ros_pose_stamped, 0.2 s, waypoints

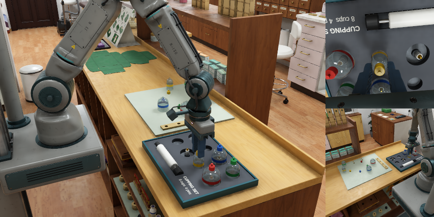R 449 -217 79, 1 0 -100, 0 100 0, 25. Base. Camera 34 -975 649, 33 84 -44, 93 -38 -2
pose: {position: {x: 0.4488, y: -0.2174, z: 0.0787}, orientation: {x: 0.002, y: 1.000, z: -0.002, w: 0.003}}
gripper: {position: 0.0253}
base: {forward: 0.0000, left: 0.0000, turn_left: 0.000}

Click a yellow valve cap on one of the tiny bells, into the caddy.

pose: {position: {x: 0.4489, y: -0.2174, z: 0.0778}, orientation: {x: 0.001, y: 1.000, z: -0.002, w: 0.003}}
gripper: {position: 0.0338}
